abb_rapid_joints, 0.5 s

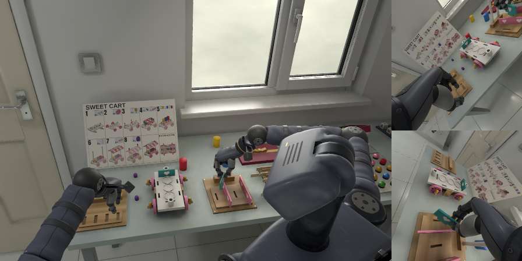R joints 97 55 -99 109 85 -50 12, 536 -164 124, 0 0 -100, 71 70 0, 0, tips 15 39 124, 24 54 125, 6 53 126, -10 41 58, -21 40 53. L joints 82 66 -73 108 85 -63 7, 541 260 162, 0 0 -100, -82 57 0, 11, tips 15 -28 124, 16 -66 125, 6 -43 74, -10 -41 66, -21 -39 60. Torso joints 577. Base. Camera -158 381 868, 73 -43 -53, -50 -87 2
T_ROB_R: MoveAbsJ [97.3,55.3,-98.8,109.5,85.4,-49.7,12.1], vmax, fine, tool0;
T_ROB_R: g_MoveTo 0.1;
T_ROB_R: Set_thumb [15.2,38.7,124.2];
T_ROB_R: Set_index [24.3,54.2,125.2];
T_ROB_R: Set_middle [5.8,53.5,125.6];
T_ROB_R: Set_ring [-9.6,40.6,57.9];
T_ROB_R: Set_little [-21.4,40.1,52.7];
T_ROB_L: MoveAbsJ [82.2,66.1,-73.2,108.0,85.4,-63.1,7.2], vmax, fine, tool0;
T_ROB_L: g_MoveTo 11.5;
T_ROB_L: Set_thumb [15.2,-28.1,124.2];
T_ROB_L: Set_index [15.5,-65.8,125.2];
T_ROB_L: Set_middle [6.3,-43.3,73.9];
T_ROB_L: Set_ring [-10.0,-40.6,65.9];
T_ROB_L: Set_little [-21.5,-39.1,59.5];
Set_torso [576.7];
Set_base [0.0,0.0,0.0];

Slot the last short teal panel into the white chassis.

T_ROB_R: MoveAbsJ [99.2,42.9,-98.3,112.4,66.2,-61.0,54.1], vmax, fine, tool0;
T_ROB_R: g_MoveTo 0.0;
T_ROB_R: Set_thumb [17.0,53.6,118.8];
T_ROB_R: Set_index [22.4,47.4,122.5];
T_ROB_R: Set_middle [5.4,45.6,121.7];
T_ROB_R: Set_ring [-10.0,42.6,56.0];
T_ROB_R: Set_little [-21.4,41.1,51.7];
T_ROB_L: g_MoveTo 11.1;
T_ROB_L: Set_thumb [15.0,-28.1,124.3];
T_ROB_L: Set_index [15.5,-65.3,125.1];
T_ROB_L: Set_middle [6.2,-43.5,74.0];
T_ROB_L: Set_little [-21.2,-39.1,59.7];
